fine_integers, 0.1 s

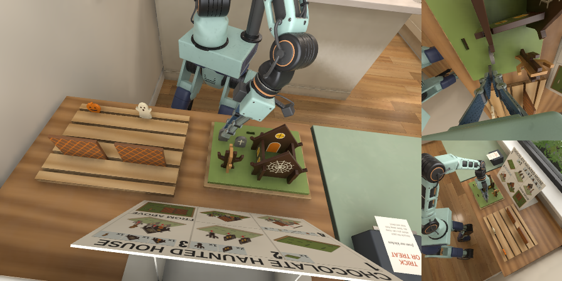R 390 242 59, 9 -31 -95, 93 35 -3, 7. Camera 772 340 545, -54 -21 -81, -45 89 7
39048,24162,5920,16268,23665,-3011,690

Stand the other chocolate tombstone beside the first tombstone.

39039,24293,5669,16304,23706,-2814,10
